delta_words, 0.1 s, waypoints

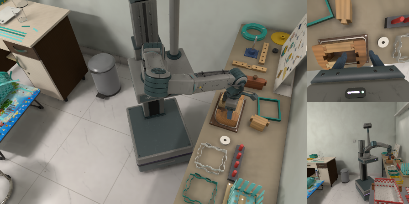R 322 1000 703, 9 99 -4, -43 0 -90, 70. Base. Camera 1104, -5 79 61, 100 6 0

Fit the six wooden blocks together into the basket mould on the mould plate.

R right 34 up 7 away 1 tipnear 6 cw 2 tipright 12 B500500500
